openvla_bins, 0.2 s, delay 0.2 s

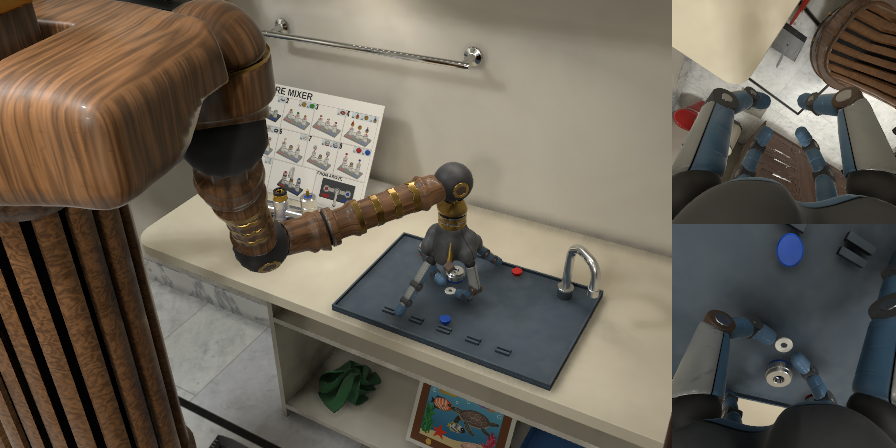R 258 150 1688, 6 84 54, -57 -42 71, 36, tips 0 -28 163, 146 0 157, 0 28 163, -145 0 159. L -482 -106 1683, 6 84 54, 77 30 -56, 60, tips 0 40 179, 39 0 179, 0 -40 179, -40 0 179. Base. Camera 1067, -6 -84 -54

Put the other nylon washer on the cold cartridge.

128 128 128 128 128 128 38 128 132 128 128 128 128 128 124 128 128 128 128 128 128 128 128 128 128 78 128 128 128 128 128 128 128 128 128 128 128 128 128 128 128
